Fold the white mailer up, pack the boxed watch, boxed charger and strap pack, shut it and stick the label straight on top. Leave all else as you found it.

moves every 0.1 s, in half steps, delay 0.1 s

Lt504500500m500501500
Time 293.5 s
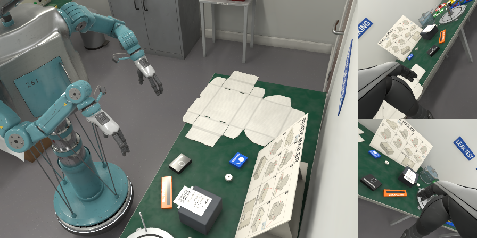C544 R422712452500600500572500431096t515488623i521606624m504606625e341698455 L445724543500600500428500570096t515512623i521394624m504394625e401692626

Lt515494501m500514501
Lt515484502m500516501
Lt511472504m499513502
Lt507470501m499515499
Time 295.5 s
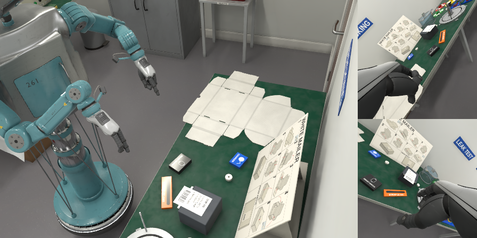C544 R422712452500600500572500430049t534528625i521606624m504578625e341698455 L445724543500600500428500570000t534421593i521394624m505469592e401692626

Rt501529489m501486496 Lm500503491
Rt499527486m501486495 Lm500501493
Rt499525484m500487494 Lm500499495
Rt499522482m500487493 Lm500499495
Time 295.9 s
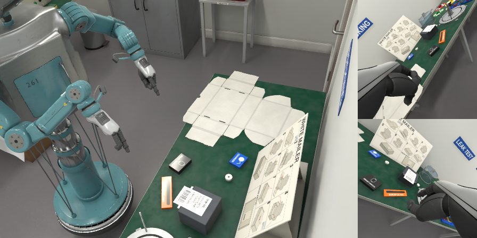C544 R422712452500600500572500430006t535563610i521606624m505561619e341698455 L445724543500600500428500570000t533420593i521394624m505472582e401692626

Rt499516484m500488493 Lm500498496
Rm500489492 Lm500498496
Rt499504495m500489491 Lm500498496
Rm501490491 Lm500498496 B501502501
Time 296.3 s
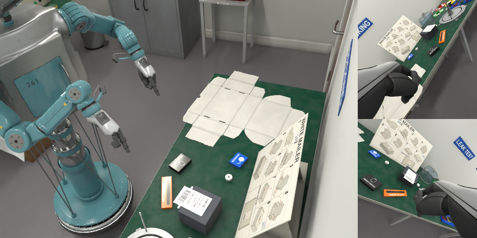C544 R422712452500600500572500430000t535579594i521606624m505546609e341698455 L445724543500600500428500570000t533420593i521394624m505470576e401692626

Rt502500499m501491490 Lm500498496 B502509504
Rt503500499m500492490 Lm500498496 B505518508
Rm500492490 Lm500498496 B507527512
Rt498500500m500493489 Lm500497496 B509536516
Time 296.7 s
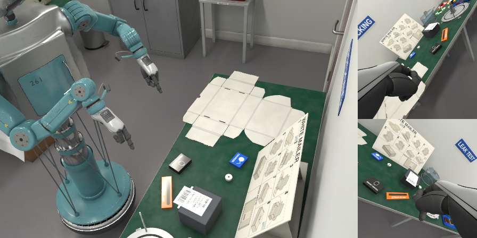C544 R430712458500600500573500432000t537579593i521606624m505534596e349698459 L451724549500600500427500568000t533420593i521394624m505467571e405692631

Rt497500500m500494489 Lm500497497 B511543520
Rm500495490 Lm500497497 B513549523
Rm500498492 Lm500497497 B514555525
Rm500500494 Lm500497497 B515560527
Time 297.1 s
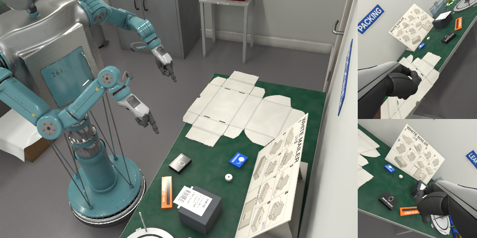C544 R453712476500600500578500437000t534579593i521606624m505528583e373698472 L468724569500600500422500563000t533420593i521394624m505463567e416692648

Rm500501495 Lm500497497 B515564529
Rm500502496 B516566531
Rm500502496 B516567531
Rm500502496 B516566530
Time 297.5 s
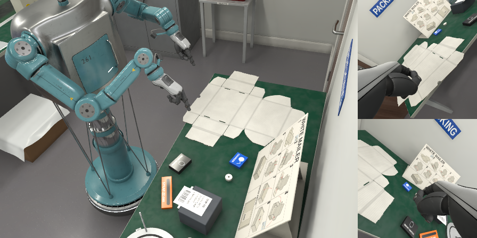C544 R483712505500600500583500445000t534579593i521606624m505530577e403698493 L489724598500600500417500555000t533420593i521394624m505460564e430692672

Rm500502496 B516565530
Rm500502496 B516562529
Rm500502496 B515558527
Rm500502496 B513554524
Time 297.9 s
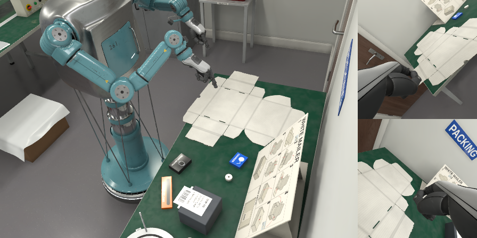C544 R506712530500600500587500451000t534579593i521606624m505532572e424698510 L505724624500600500413500549000t533420593i521394624m505460564e439692690

Rm500503497 B512548522
Rm500503497 B510541519
Rm500503497 B509533515
Rm500503497 B507524511
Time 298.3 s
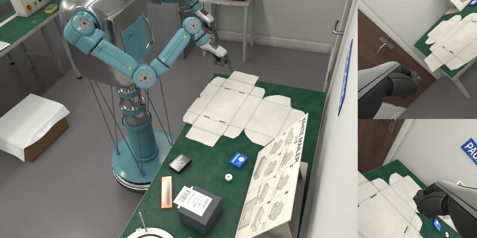C544 R524712555500600500590500457000t534579593i521606624m505536568e447698531 L517724649500600500410500543000t533420593i521394624m505460564e448692713

Rm500503497 B504516508
Rm500503498
Rm500502498
Rm500501499
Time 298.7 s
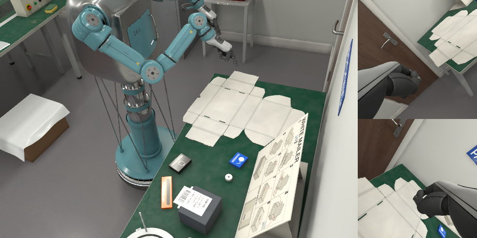C544 R528712560500600500591500459000t534579593i521606624m505540564e451698535 L519724653500600500409500541000t533420593i521394624m505460564e449692716

hold
hold
hold
hold
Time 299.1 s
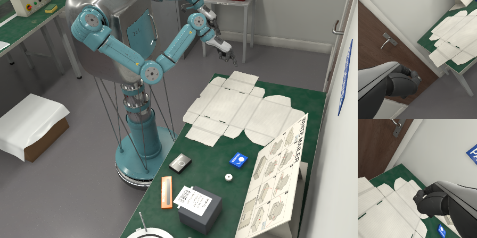C544 R527712560500600500591500459000t534579593i521606624m505540564e451698535 L519724653500600500409500541000t533420593i521394624m505460564e449692716

R486520463500502498500e482508456 L524510468500502498500
R475542428498504498500e458520427 L548522436498504498500
R468556407498506498500 L561526420498504498500
R468552409499506496500e437524432 L561526420498504498500
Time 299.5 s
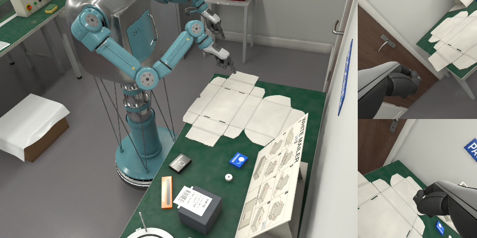C544 R523719547502600499590498456000t534579593i521606624m505540564e443702524 L527728642501600500410501543000t533420593i521394624m505460564e462696711

R467550413499506496500e437518434 L561526422497506495500e564548426
R468550411496506497500 L560528419497506495500
R468554409498506498500 L560528417497504495500
R468552409498504498500 L560526419499504496500
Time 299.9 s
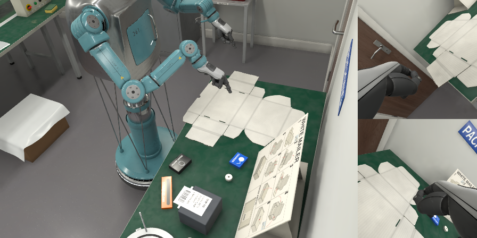C544 R517729529504600498588495452000t534579593i521606624m505540564e430706512 L539734626503600498411504546000t533420593i521394624m505460564e474705695

R467552413499504496500 L559526421499506496500
R468552411497506495500 L561528422496506497500
R470552411496506497500 L561528420496504497500
R470548417498506498500e447492466 L560526419497504495500
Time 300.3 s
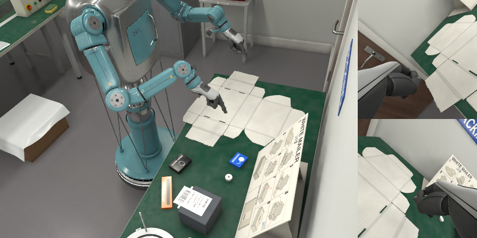C544 R510740510507600496586492450000t534579593i521606624m505540564e416707504 L552739609505600497413506549000t533420593i521394624m505460564e484708678

R481530448 L560526419497504495500
R493510480 L556526427497504495500
L537518454
L513506482498502498500
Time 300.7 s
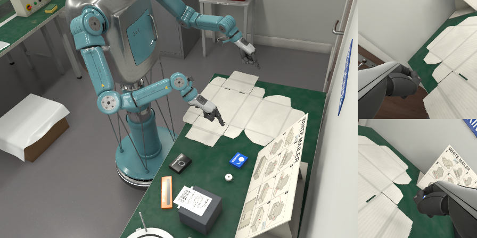C544 R507744503507600496585492448000t534579593i521606624m505540564e412706501 L562744596507600496415508551000t533420593i521394624m505460564e490708665

L500500498
hold
R500500500
hold
